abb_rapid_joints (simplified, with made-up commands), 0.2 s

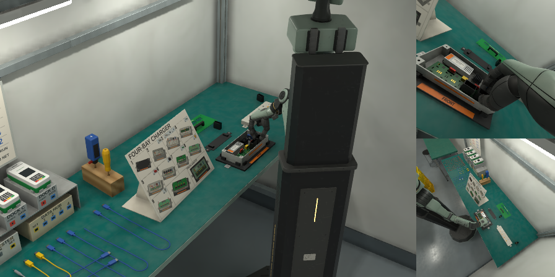R joints 2 -4 116 30 -88 -48, 477 101 63, -1 2 -100, 62 78 1, 11, tips 20 41 148, 29 72 150, 8 71 149, -13 51 68. Torso joints 694. Base. Camera -1705 514 1428, 85 -7 -53, -8 -100 0
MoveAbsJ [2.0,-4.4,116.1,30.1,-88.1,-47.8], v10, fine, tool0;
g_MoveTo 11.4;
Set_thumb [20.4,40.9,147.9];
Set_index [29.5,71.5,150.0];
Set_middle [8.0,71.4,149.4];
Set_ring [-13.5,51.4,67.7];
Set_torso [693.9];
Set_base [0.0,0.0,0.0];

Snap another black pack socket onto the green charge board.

MoveAbsJ [2.0,-4.7,115.0,30.1,-86.8,-48.5], v30, fine, tool0;
g_MoveTo 0.2;
Set_thumb [25.8,75.6,132.1];
Set_index [26.9,51.6,141.8];
Set_middle [7.1,55.3,140.9];
Set_ring [-13.4,50.5,68.2];
Set_base [0.1,0.0,0.0];
